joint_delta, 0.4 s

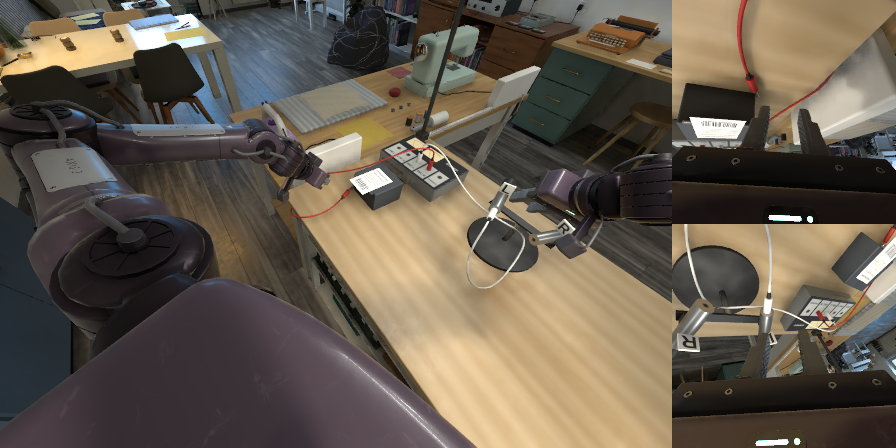R joints 73 26 -56 87 -73 -22 122, 621 2 249, 45 45 -77, -32 89 34, 32. L joints 75 93 -95 109 -32 -21 95, 512 476 102, 63 12 -77, -3 99 13, 32. Torso joints 741. Base. Head 42 52. Camera 111 53 624, 45 41 -79, 67 -74 0

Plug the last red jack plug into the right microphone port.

R500500500501500500501500 L468424483488573446612500 B500500500 E499500
